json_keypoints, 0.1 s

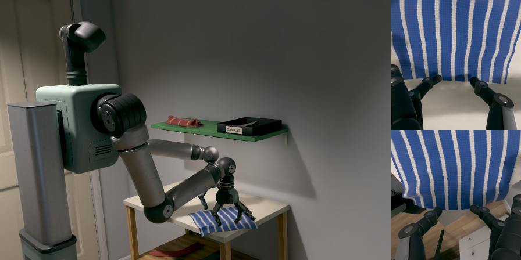R 539 -199 37, 3 5 -100, 86 -51 0, 55, tips 0 -37 145, 23 103 129, 0 36 146, -23 101 131. L 645 -11 29, -5 -6 -100, -88 48 2, 55, tips 0 37 145, 23 -103 129, 0 -35 147, -23 -100 131. Base. Camera -576 -1282 701, 66 73 -18, 74 -67 -6
{"right": {"points": [535.8, -205.8, 156.4, 507.2, -180.3, 36.7, 571.2, -218.6, 36.5], "thumb": [0.0, -36.8, 145.0], "index": [23.0, 102.8, 128.9], "middle": [0.0, 35.5, 146.4], "ring": [-23.0, 100.5, 131.1]}, "left": {"points": [651.0, -4.4, 148.4, 612.1, 6.4, 29.4, 677.9, -29.2, 28.1], "thumb": [0.0, 37.1, 144.9], "index": [23.0, -102.6, 129.2], "middle": [0.0, -35.5, 146.6], "ring": [-23.0, -100.2, 131.4]}, "base": [0.0, 0.0, 0.000]}

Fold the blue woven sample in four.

{"right": {"points": [534.4, -208.0, 149.4, 505.9, -183.0, 29.6, 569.7, -222.3, 29.6], "thumb": [0.0, -37.6, 144.6], "index": [23.0, 102.4, 129.2], "ring": [-23.0, 103.3, 128.4]}, "left": {"points": [649.1, -5.5, 144.0, 610.7, 7.0, 24.9, 677.1, -28.8, 23.6], "thumb": [0.0, 37.0, 145.0], "index": [23.0, -102.8, 129.3], "middle": [0.0, -35.3, 146.7], "ring": [-23.0, -103.9, 127.7]}, "base": [0.0, -0.1, 0.000]}
